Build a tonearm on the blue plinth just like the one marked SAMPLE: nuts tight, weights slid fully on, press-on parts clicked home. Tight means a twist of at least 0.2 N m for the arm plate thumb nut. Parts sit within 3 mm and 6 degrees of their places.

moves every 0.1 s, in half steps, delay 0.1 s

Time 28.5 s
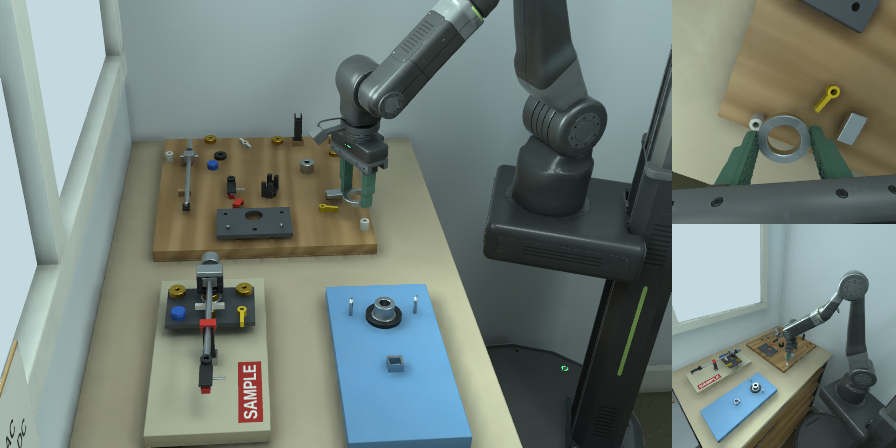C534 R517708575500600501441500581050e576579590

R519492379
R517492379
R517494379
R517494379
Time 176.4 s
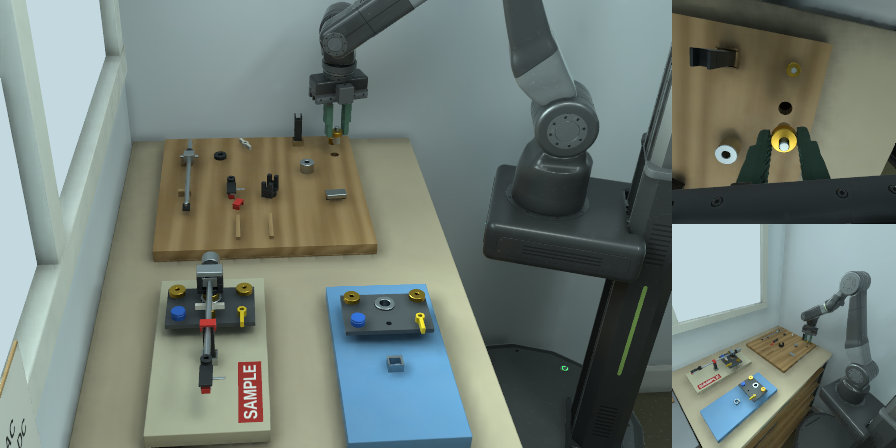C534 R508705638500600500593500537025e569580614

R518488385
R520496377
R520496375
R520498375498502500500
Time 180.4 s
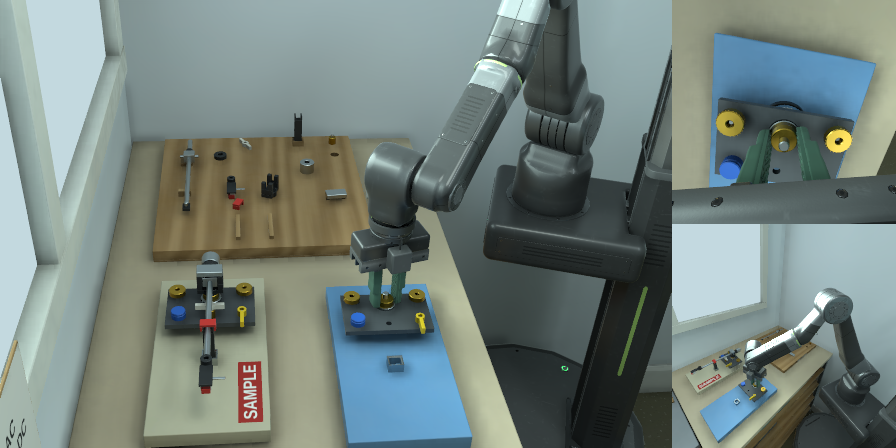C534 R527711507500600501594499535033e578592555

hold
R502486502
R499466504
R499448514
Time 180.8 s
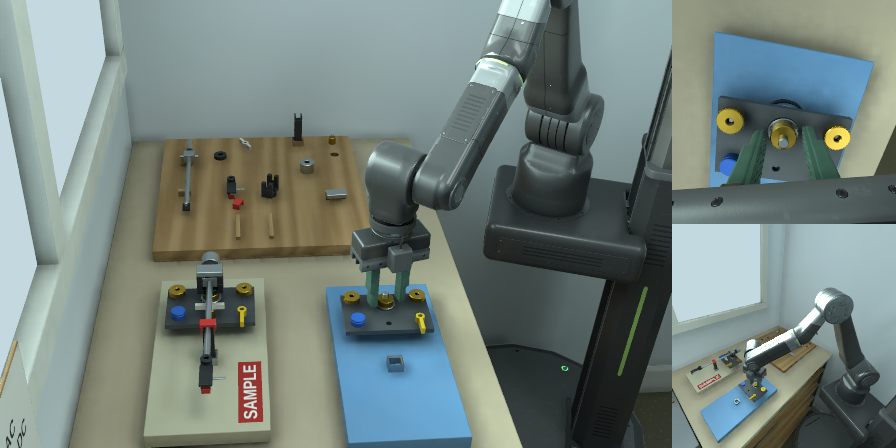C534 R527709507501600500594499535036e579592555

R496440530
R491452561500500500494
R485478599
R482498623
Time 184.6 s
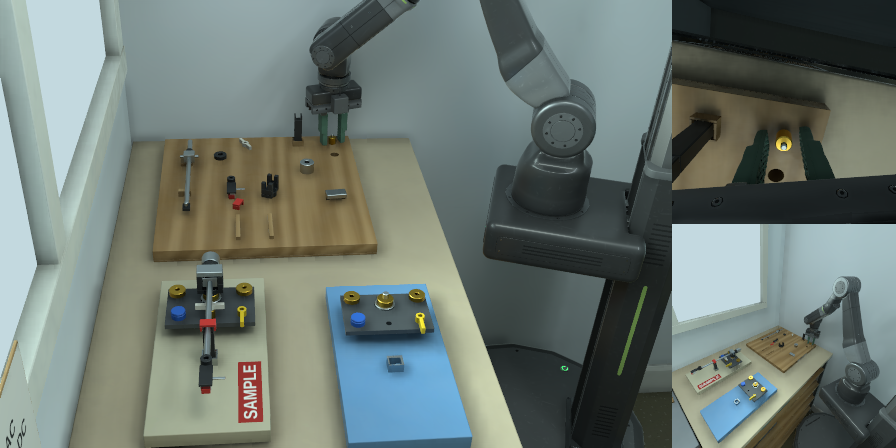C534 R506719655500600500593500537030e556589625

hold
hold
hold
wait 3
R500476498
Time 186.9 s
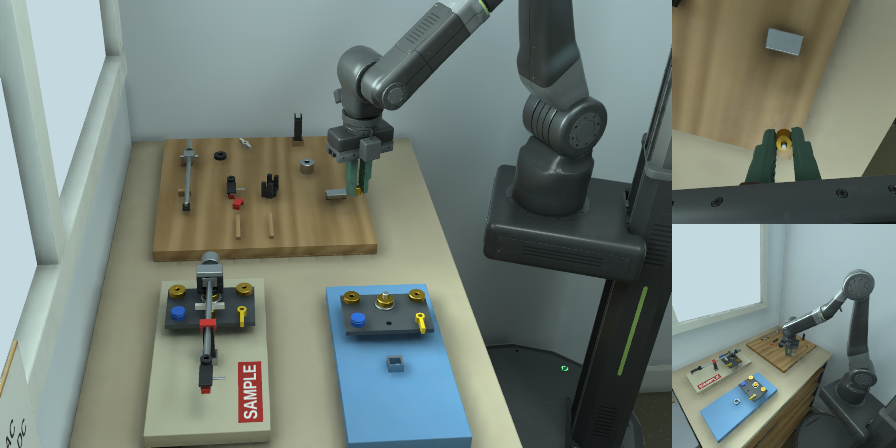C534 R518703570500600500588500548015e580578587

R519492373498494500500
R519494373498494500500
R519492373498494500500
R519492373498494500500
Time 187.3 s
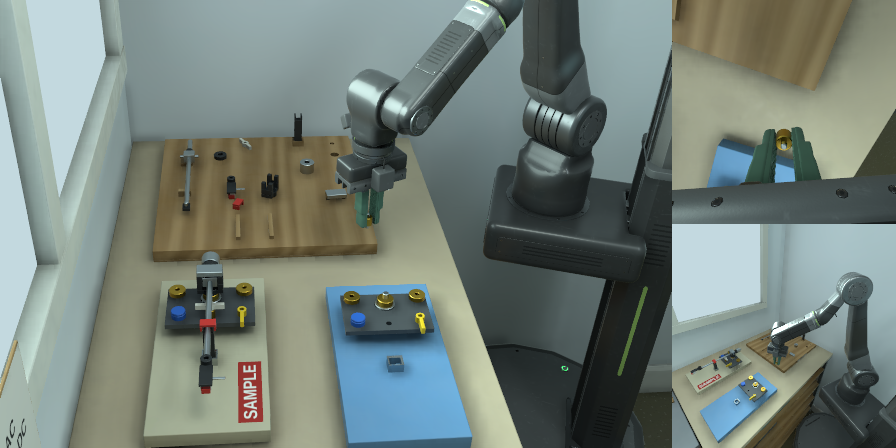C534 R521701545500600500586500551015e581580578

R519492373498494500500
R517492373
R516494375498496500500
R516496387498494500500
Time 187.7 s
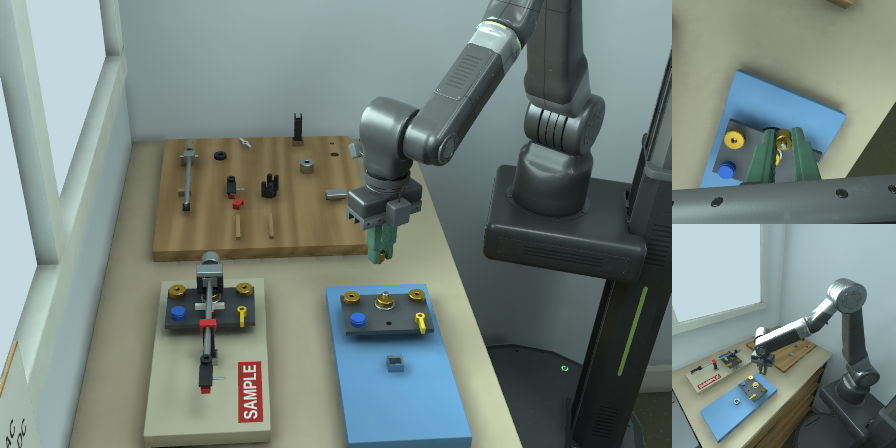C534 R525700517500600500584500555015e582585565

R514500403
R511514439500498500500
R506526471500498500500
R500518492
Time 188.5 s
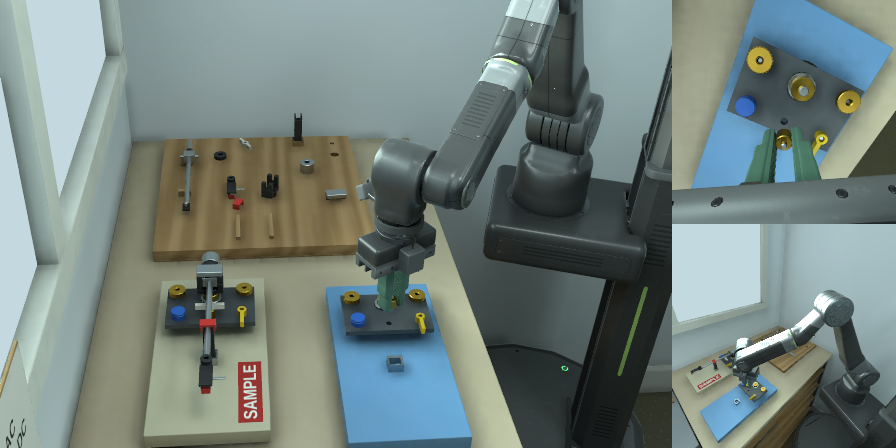C534 R528703495500600500582500558015e581593552

hold
hold
R499500504
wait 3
R502516502
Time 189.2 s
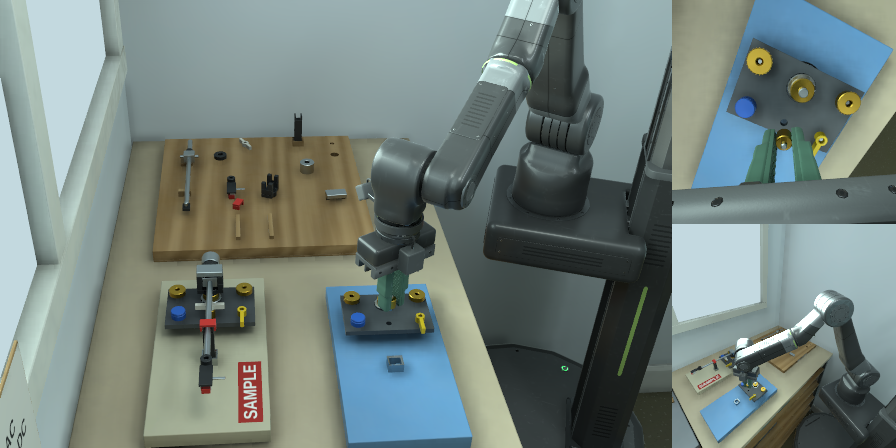C534 R528703496500600500582500558015e581593552

R502532502
R502534502
R502524502
R502516502
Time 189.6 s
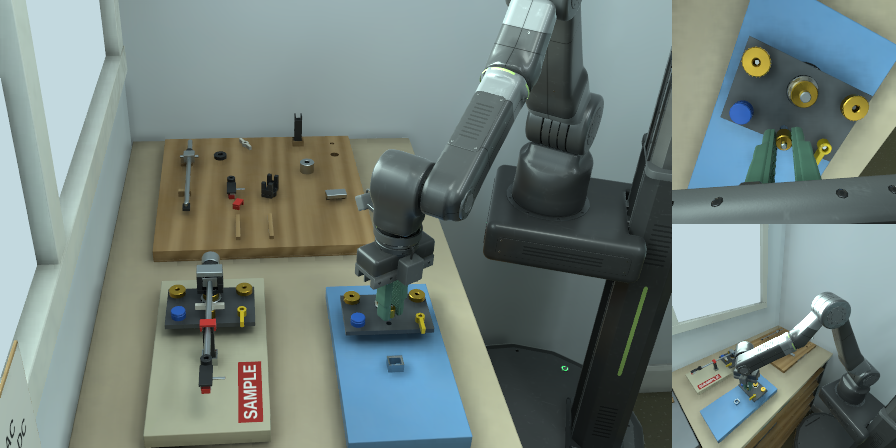C534 R528709496500600500582500558015e579596549

R500512502
R500508502
hold
hold
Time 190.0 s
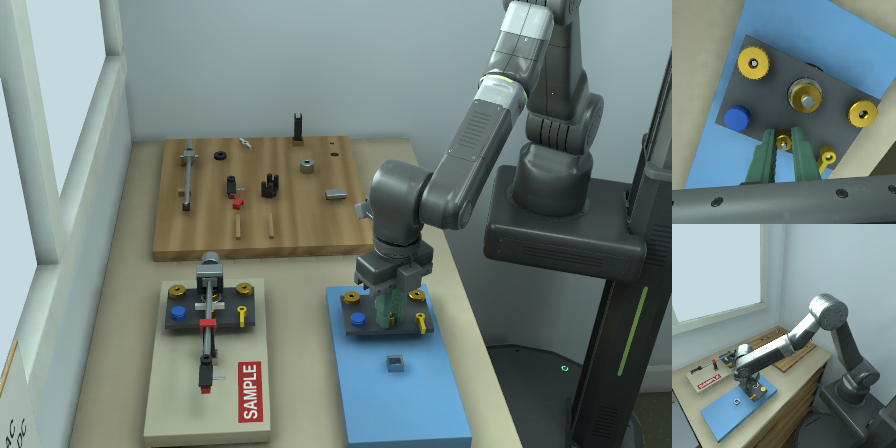C534 R528712496500600500582500558015e579596549

R502500502500500502511
hold
R502500502500500500500
hold
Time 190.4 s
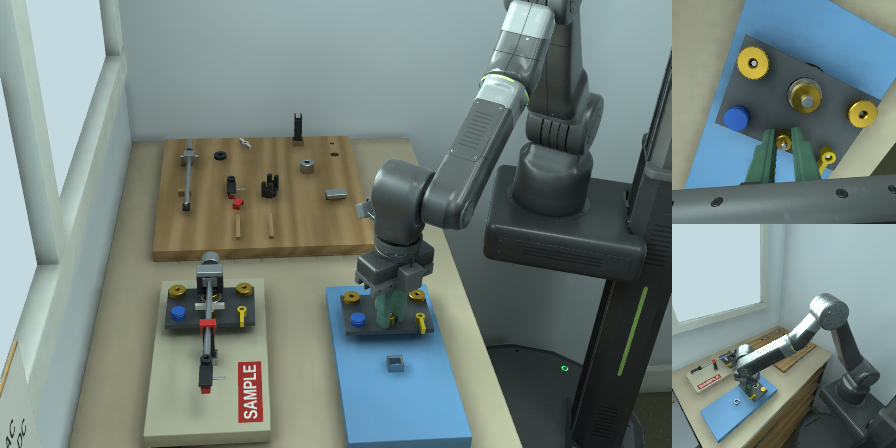C534 R528712496499600500582501558026e579596549

hold
hold
R500488500
R500468500
R502446502
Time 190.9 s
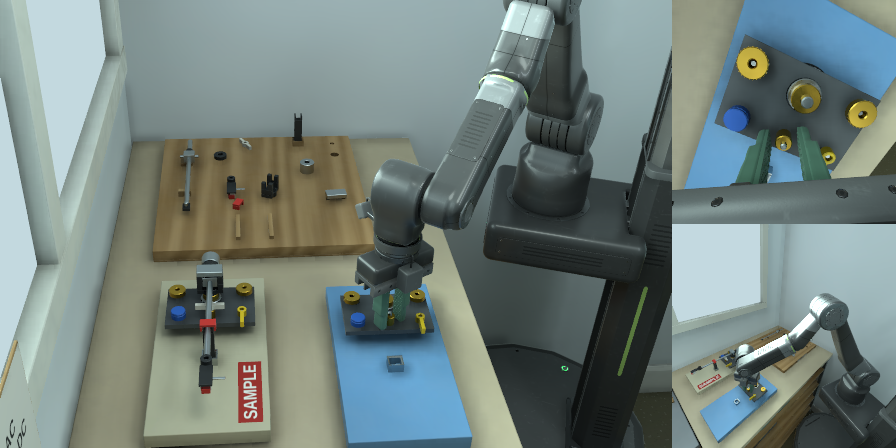C534 R528710496500600500582500558026e579595550

R501432504
R495430513
R488432526
R477448550500500500503
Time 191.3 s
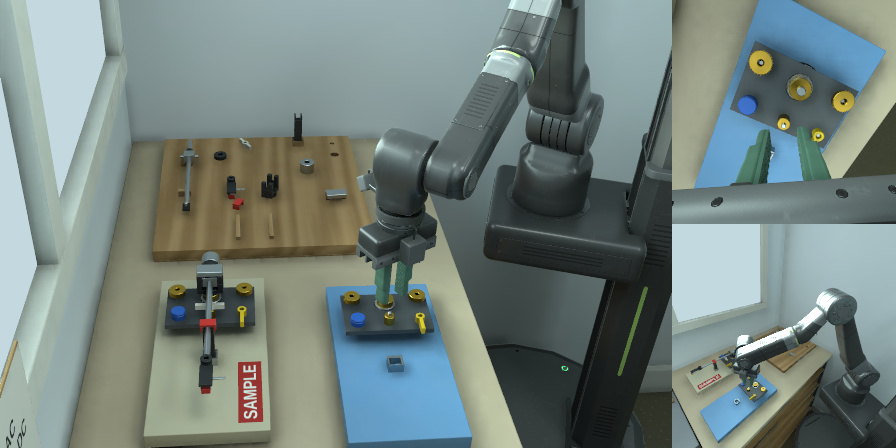C534 R527698497499600500582501558026e582591555

R465470580
R454492603
R450508612
R449516616
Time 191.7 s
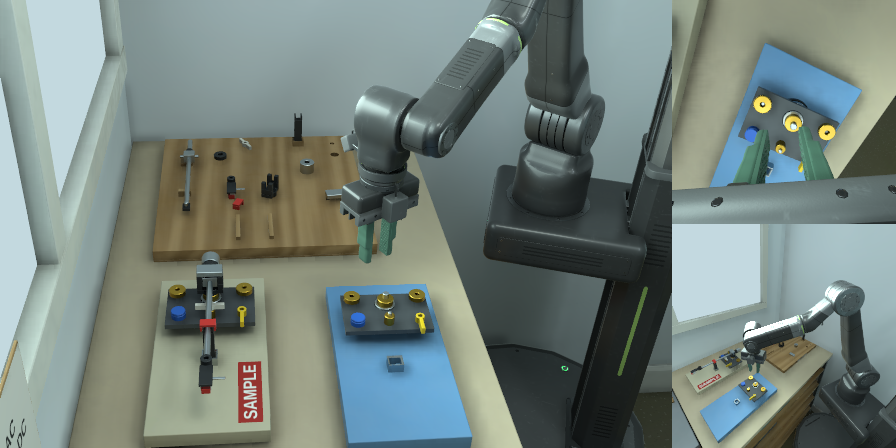C534 R520691512500600499582501558029e581585565

R449516616
R449516616
R449516616
R451516616
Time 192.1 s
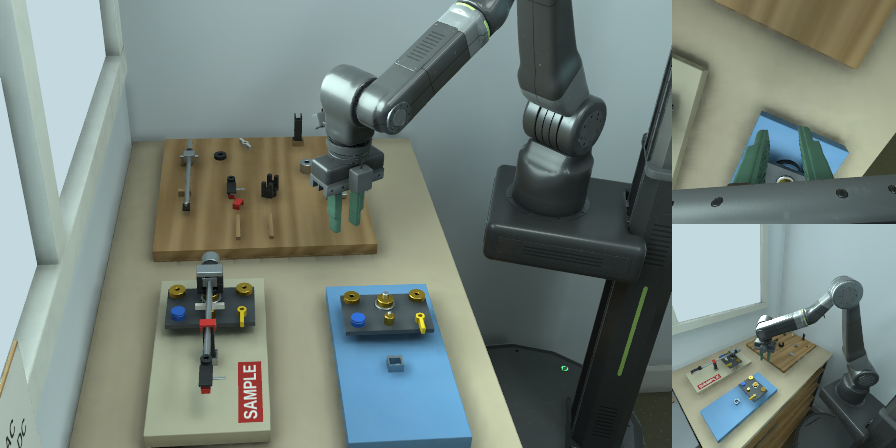C534 R509695537500600499582501558029e576583575

R449516616
R449518616
R449518616
R449516614
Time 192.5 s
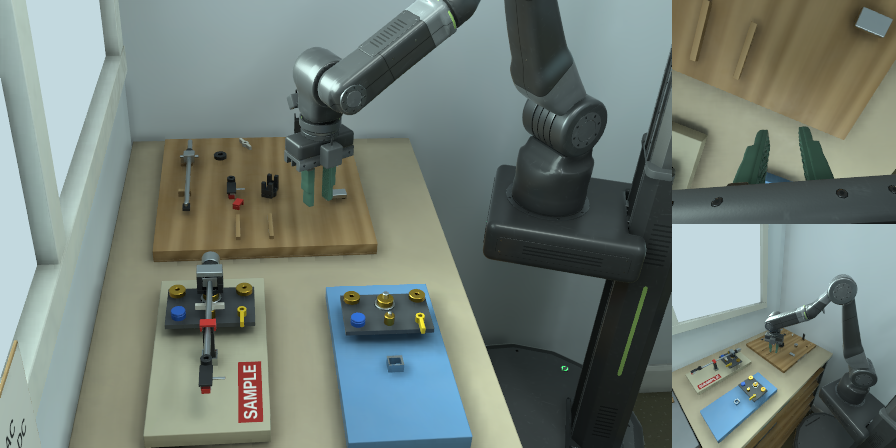C534 R497699563500600499582501558029e569584584

R449516614
R449516616
R449516616
R451516616
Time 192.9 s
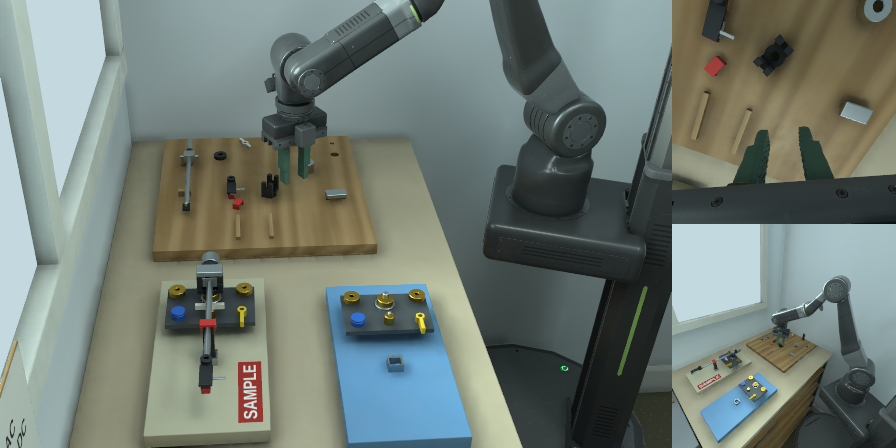C534 R486702588500600499582501558029e559587593

R451516616
R449516614
R449516614
R449516614
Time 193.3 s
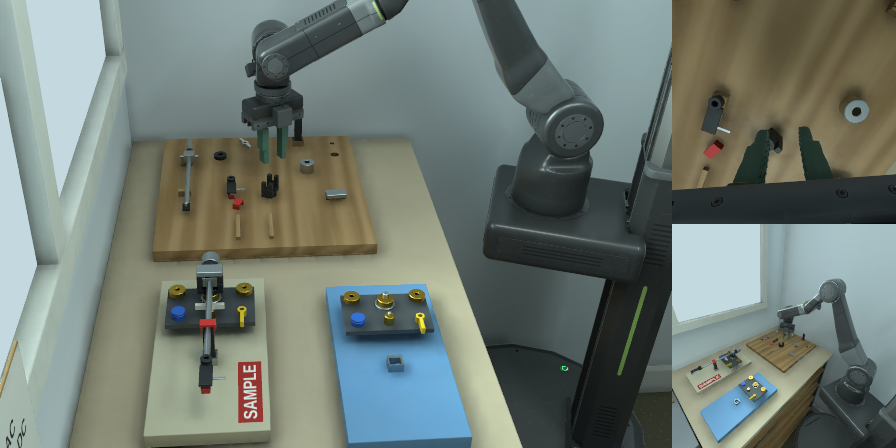C534 R475706613500600499582501558029e549593603

R449516616
R452518611
R459518600
R468522575502500498500
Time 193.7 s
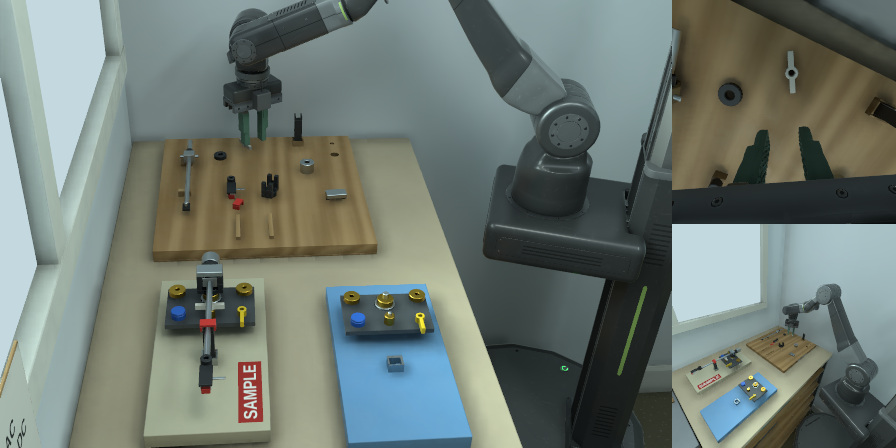C534 R462711640500600499582501558029e537604618

R483530541
R495526515
R499510504
R502500500500502502500
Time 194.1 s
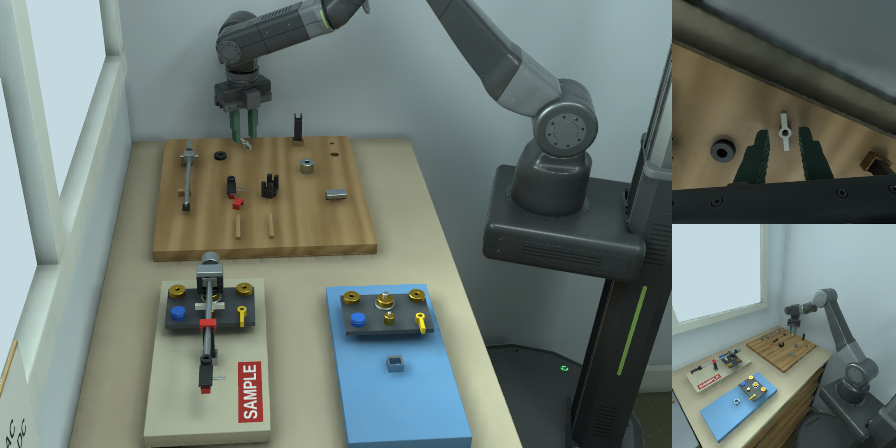C534 R459716649501600500582500558029e533609621

hold
hold
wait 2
R500500498
hold
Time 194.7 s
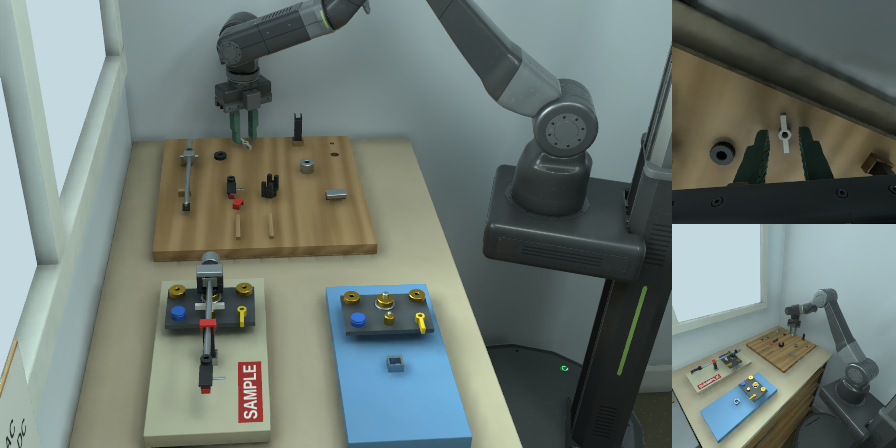C534 R459716649500600500582500557029e533609621

R502498498
R502498498
hold
R502500500
R504506501
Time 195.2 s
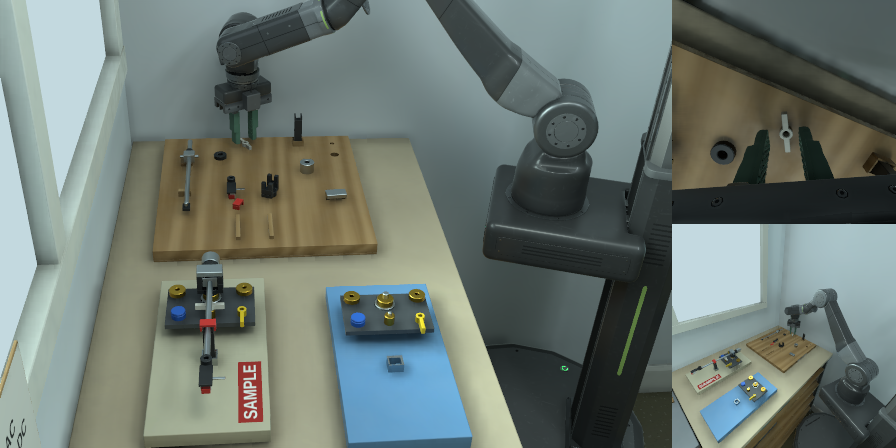C534 R459716648500600500582500557029e533609621

R504512503
R504514503
R502512500
hold
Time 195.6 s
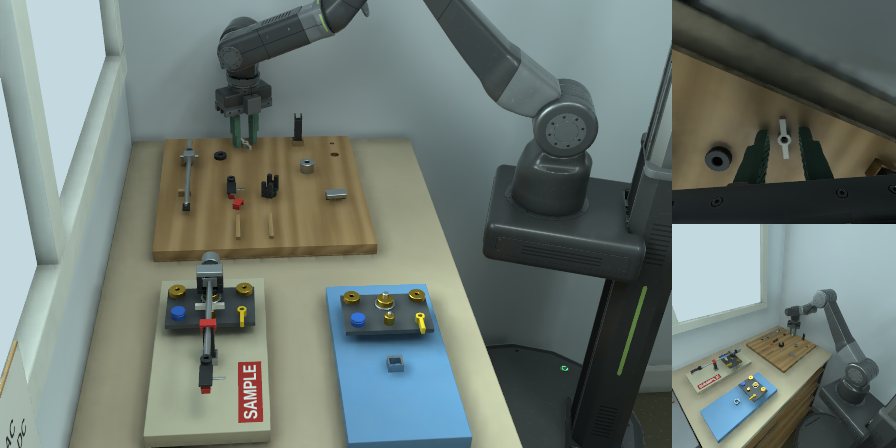C534 R459720649500600500582500557029e532610621

hold
R502498500500500500471
hold
hold
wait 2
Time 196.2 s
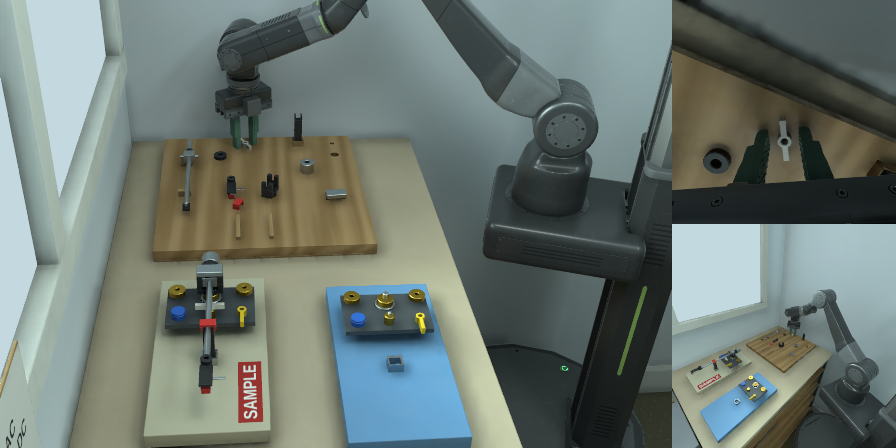C534 R459720649500600500582500557029e532610621

hold
hold
hold
R505476497
R509456488500498500500
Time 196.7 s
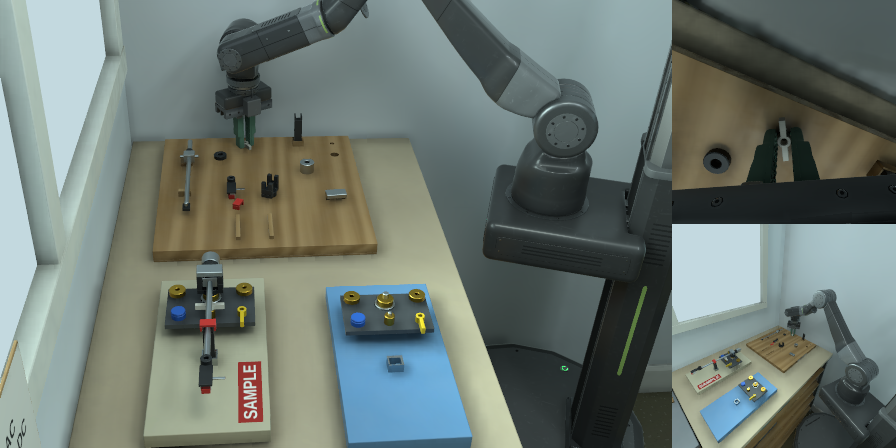C534 R459720649500600500582500557013e532610621

R520448461500492500500
R531458431500486500500
R543470405500482500500
R552484390500478500500
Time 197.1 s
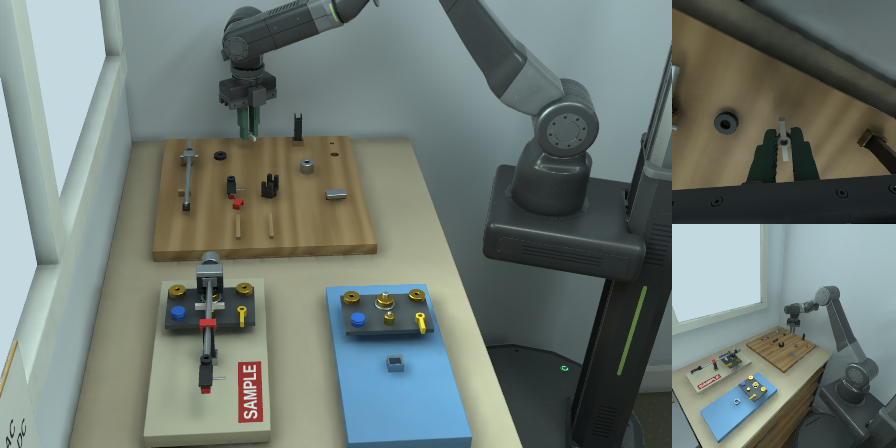C534 R463711641500600500579500562013e538603617

R555490385500476500500
R555492383500476500500
R555492383498478500500
R555490385498478500500
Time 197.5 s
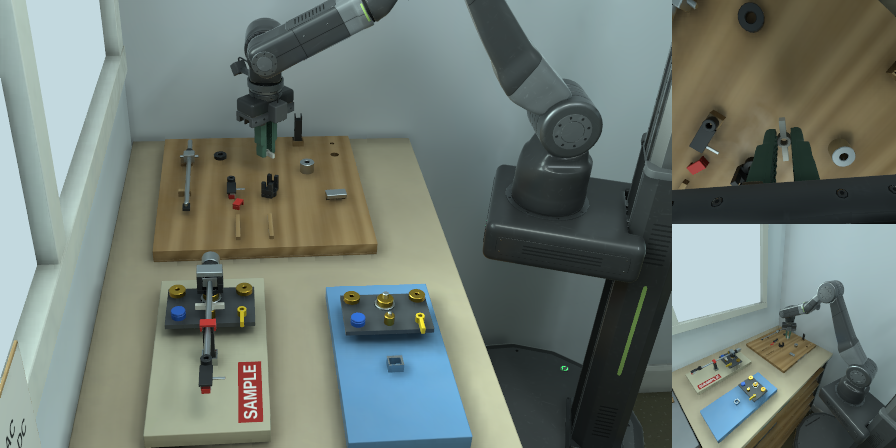C534 R474708616499600501567500574013e548594604

R555490385498476498500
R553490384500476500500
R553490384500478500500
R555490385498478500500
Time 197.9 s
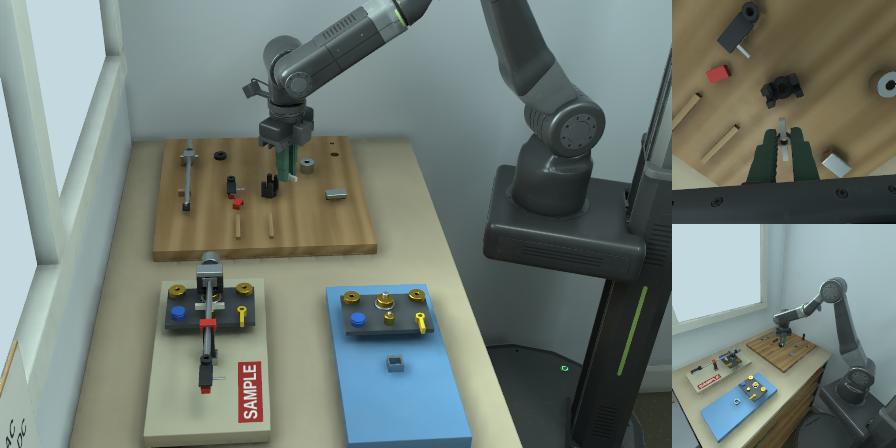C534 R485706590500600500553500585013e557589593

R555492385498476500500
R555490385498476500500
R555490385498478498500
R555490387498478498500
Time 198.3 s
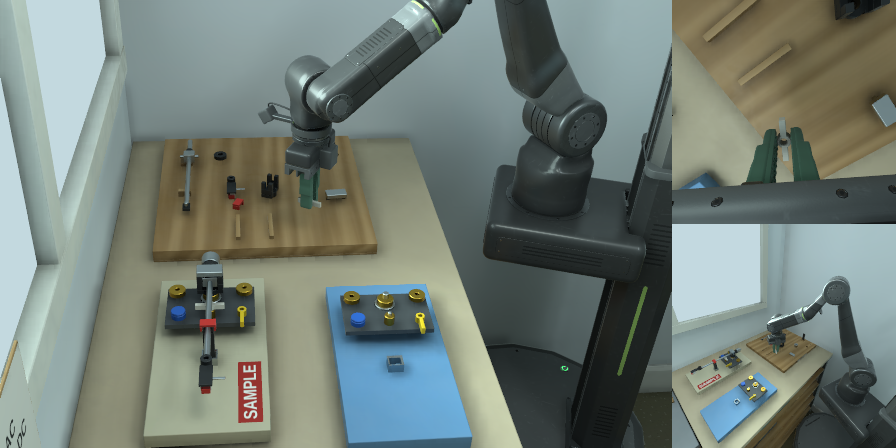C534 R498704561500600500535500593013e567586580

R553490386498476500500
R553490384498476500500
R555492385500478500500
R555492385500478500500
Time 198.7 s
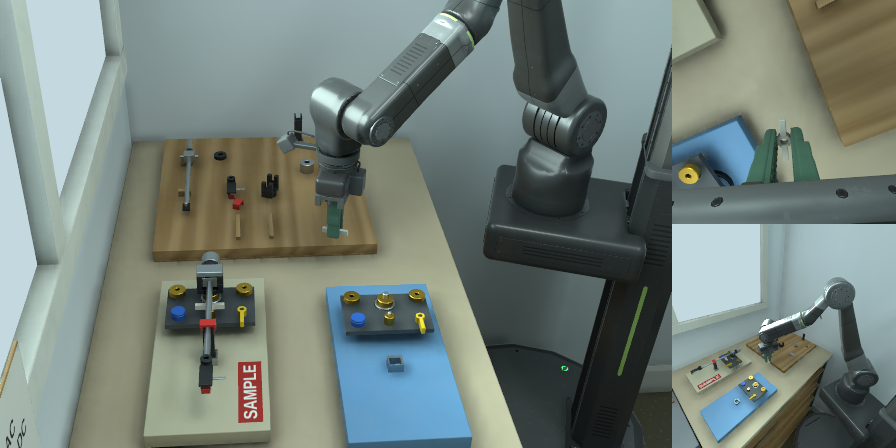C534 R508703539500600500521500598013e572586572

R553492386498476500500
R553490386498476500500
R552490390498478500500
R548492400498480500500
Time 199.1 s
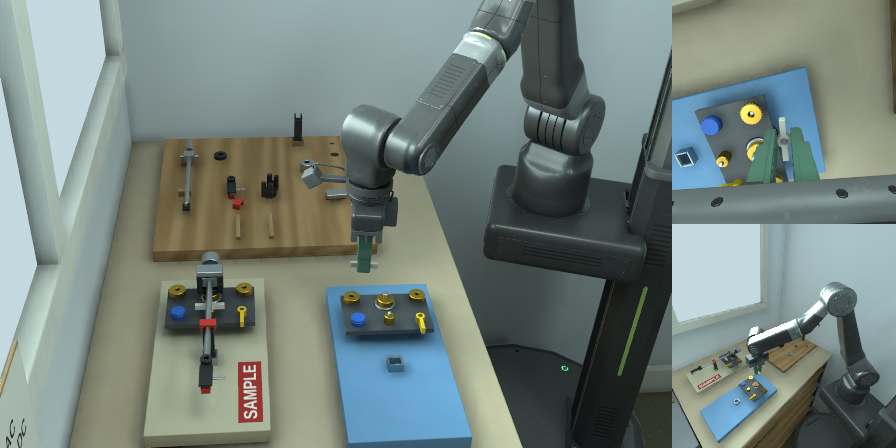C534 R519701514500600500503500600013e578589561

R536494426498486500500
R522496452498490500500
R511496478
hold
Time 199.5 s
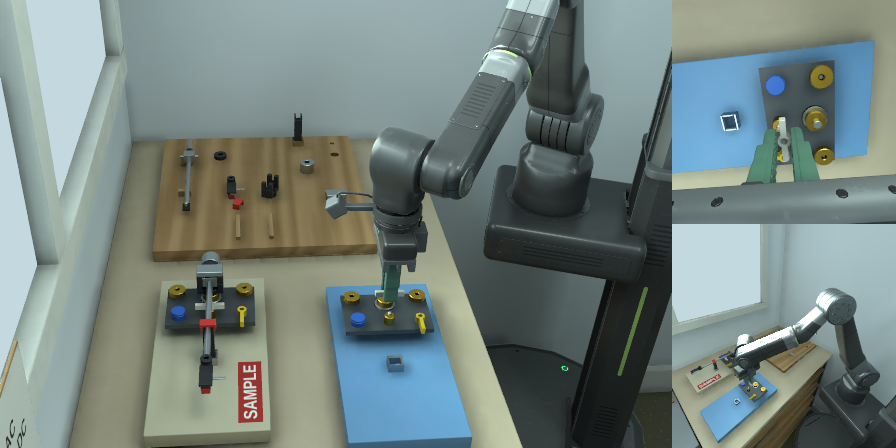C534 R527700496500600500491500600013e581592554

hold
hold
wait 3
R499500504
hold
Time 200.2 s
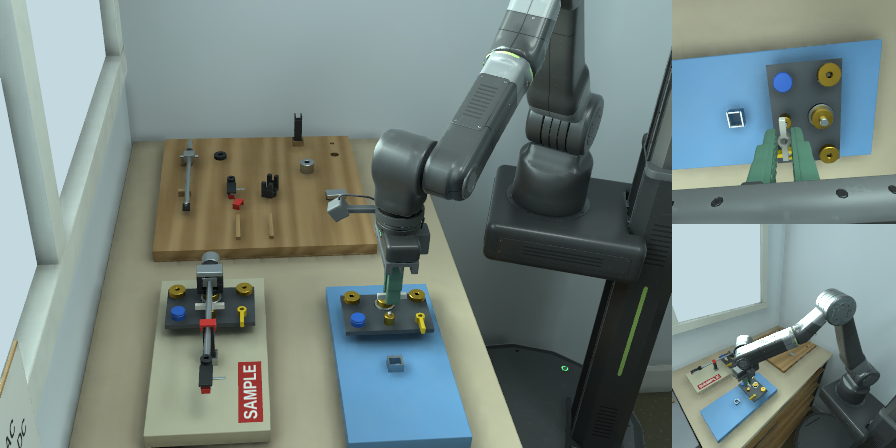C534 R528700496500600499491501600013e581592553

hold
hold
R502514502
R502530502500498500500
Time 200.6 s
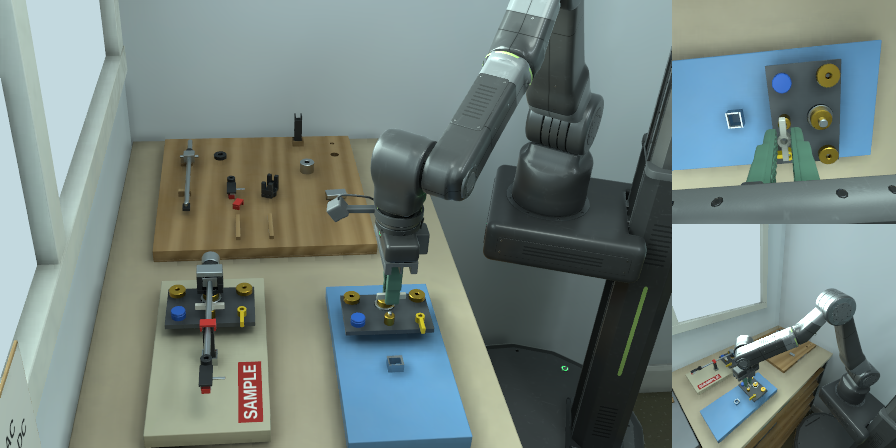C534 R527700496500600499491501600013e581592553

R500530502
R500522502
R502516502
R502514502
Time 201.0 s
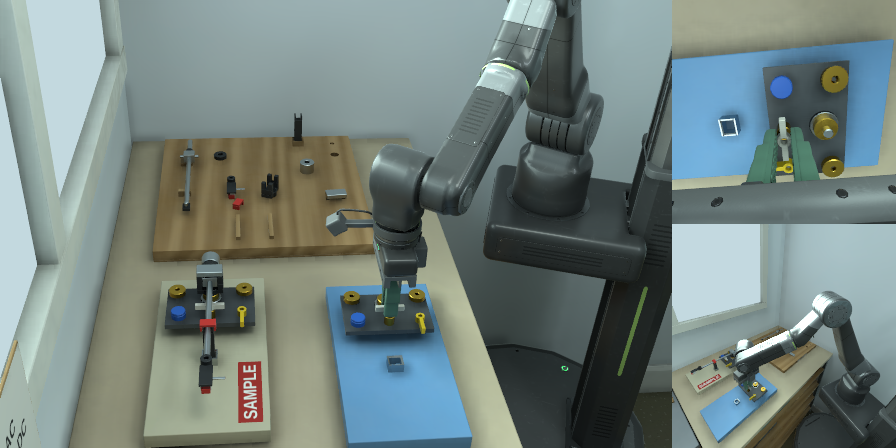C534 R527706496500600500490500600013e580594551

R502512502
R502512502
R502516502
R502520502
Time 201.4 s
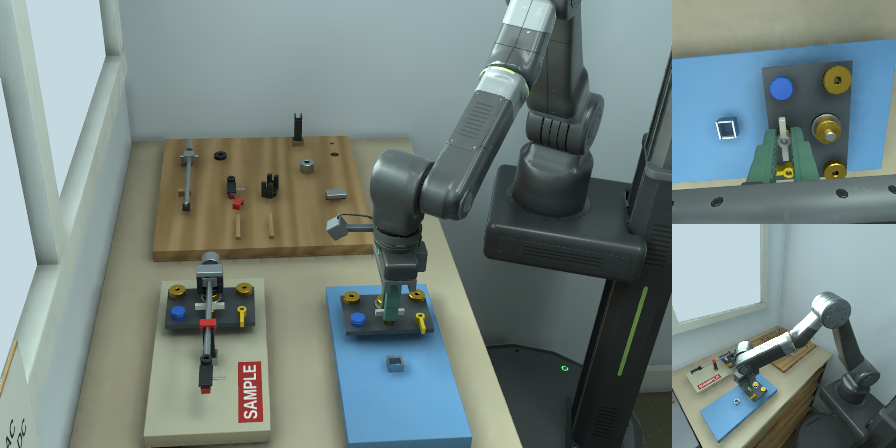C534 R527708496500600499490501600013e579595550

R500520502
hold
hold
R502512502
R502506502
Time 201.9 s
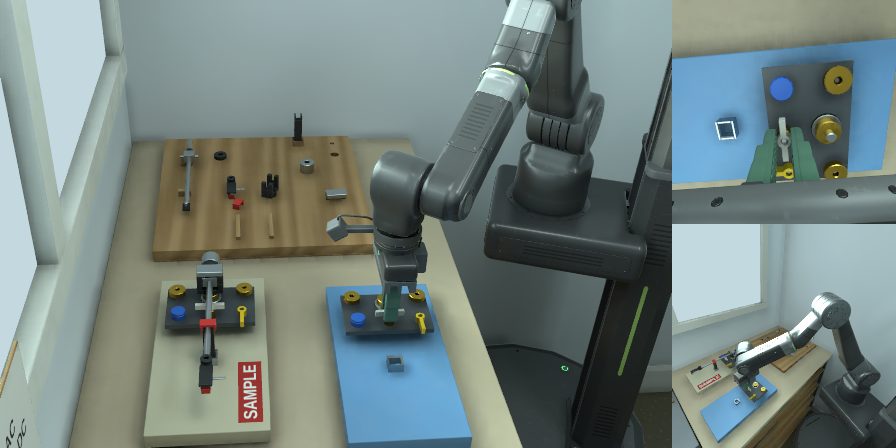C534 R527708496500600499490501600013e579595550

R502500502
R500494502
R502492502
hold
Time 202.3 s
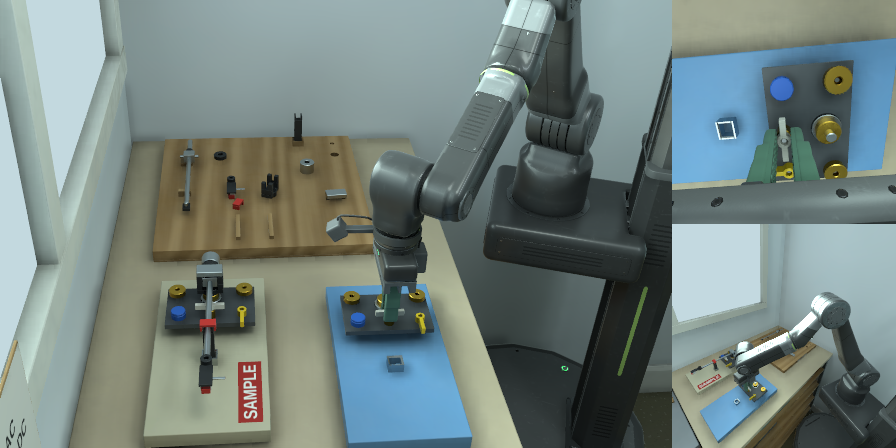C534 R527708496500600500490500600013e579595550

hold
hold
R500502502
R500506502
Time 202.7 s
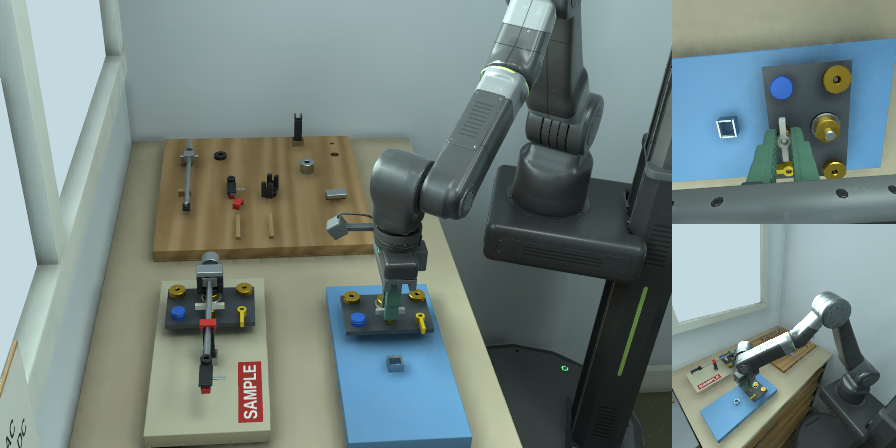C534 R527708496500600500490501600013e580595551

hold
hold
R502500502500500500511
hold
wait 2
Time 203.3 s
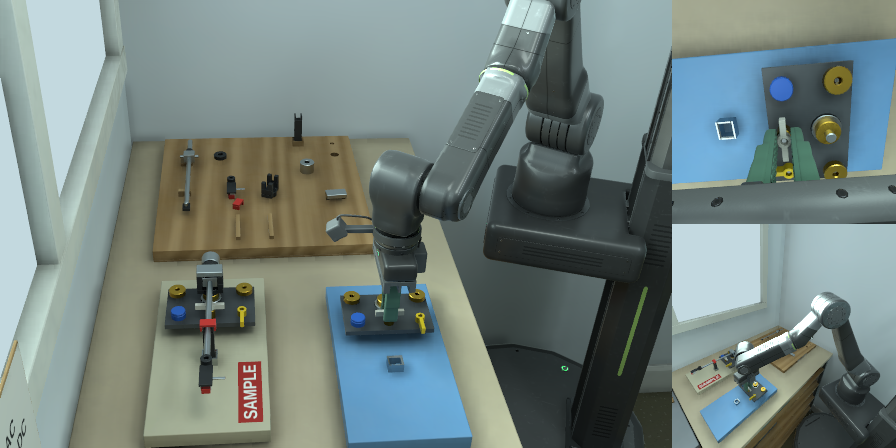C534 R527708496500600499490501600013e579595550

hold
hold
R500494502
R499478504
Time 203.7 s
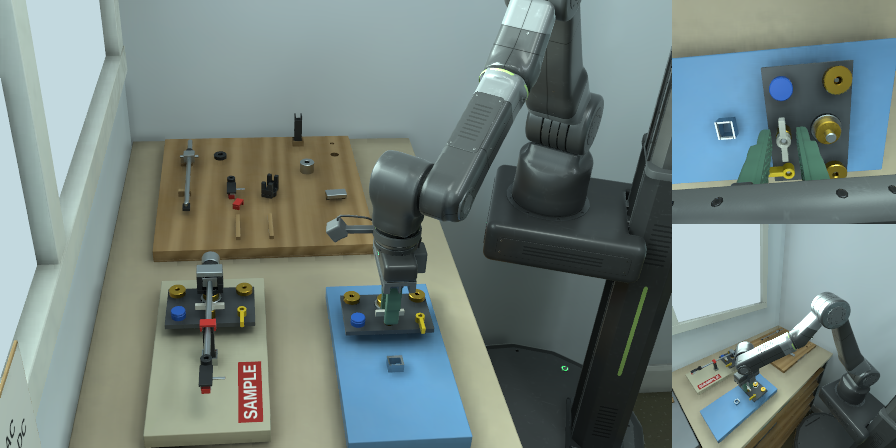C534 R527708496500600500490500600024e579595550

R496462511
R484464536500504500500
R471476561500508500530
R458490585500510500500
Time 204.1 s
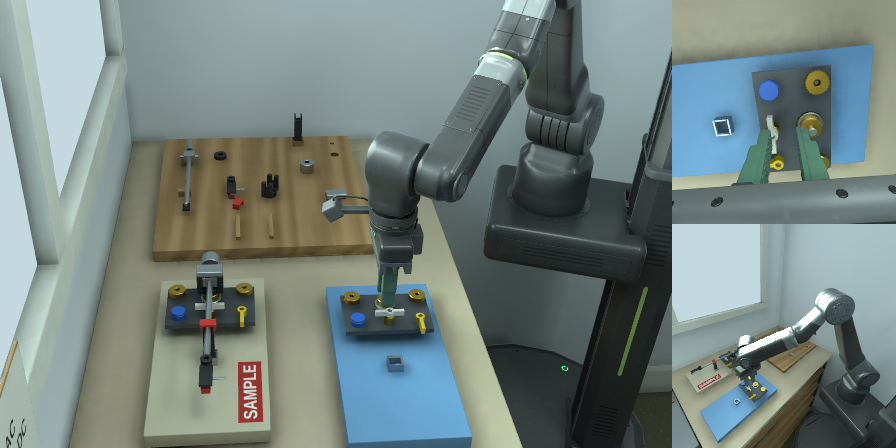C534 R525702501500600500492500600024e580592554

R448498603500510500500
R444504611500512500500
R444504611500512500500
R446504611502512500500
